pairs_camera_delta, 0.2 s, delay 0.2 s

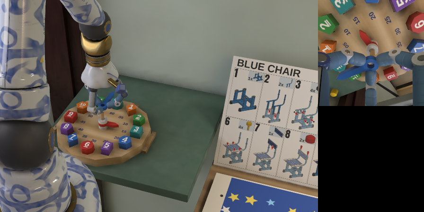R -147 6 1369, 0 78 63, -99 11 -13, 19, tips 0 -17 132, 15 9 132, -15 9 132. Base. Camera 935, 0 -79 -62

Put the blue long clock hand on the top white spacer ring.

position x=-2 y=+3 z=+1 rotation rx=-0.2 ry=-0.8 rz=-0.5 grip=-15 thumb thumb_x=+0 thumb_y=+3 thumb_z=-2 index index_x=-4 index_y=-2 index_z=-2 middle middle_x=+5 middle_y=-2 middle_z=-2 | base forward=+0 left=+0 turn_left=+0.0
